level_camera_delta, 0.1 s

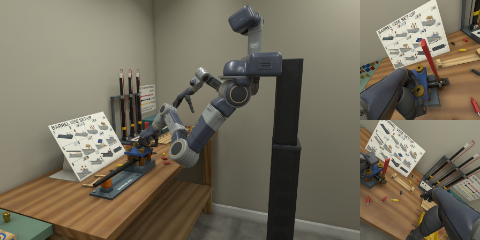R 17 226 1399, 0 100 0, -93 0 37, 96, tips 15 -12 123, 21 106 124, 4 106 125, -13 107 122, -28 104 102. L -171 387 1194, 1 98 20, 100 0 -4, 12, tips 14 -27 106, 18 -66 108, 6 -43 64, -10 -41 57, -22 -41 52. Base. Camera 501, 0 20 98, 100 2 0

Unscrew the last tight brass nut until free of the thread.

R500500500500500500500 L501501500500497501488t508476488i505525483m500499499r499499499l500500500 B500500500
